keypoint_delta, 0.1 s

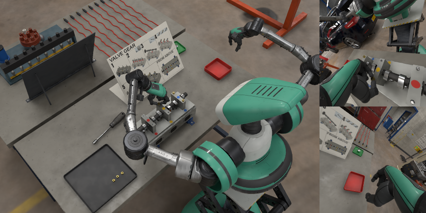R 363 1153 1266, 1 100 0, -43 1 90, 22, tips 15 21 124, 16 72 125, 6 44 74, -10 40 66, -21 39 60. L -27 1250 965, -1 100 1, -100 -1 -9, 3, tips 18 -34 107, 18 -59 108, 7 -44 74, -10 -40 66, -21 -39 60. Base. Camera 1404, -1 80 61, 100 2 0

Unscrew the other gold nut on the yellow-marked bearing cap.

R500500500500500500500500500t500500500i500500500m500500500r500500500l500500500 L502500500507501507495501489t500498500i500501500m500500500r500500500l500500500 B500500500
